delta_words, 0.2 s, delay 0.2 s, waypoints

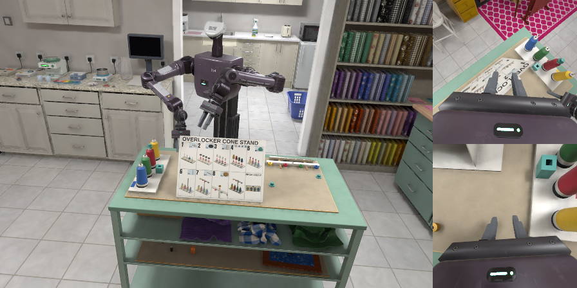R -177 926 1677, 5 87 -49, -99 0 -11, 33. L -44 653 1440, -43 82 -38, -66 0 75, 29. Base. Camera 1808, 2 46 89, 100 -4 0

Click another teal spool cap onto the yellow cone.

R left 2 tipaway 0 L left 4 tipaway 0 B494507512
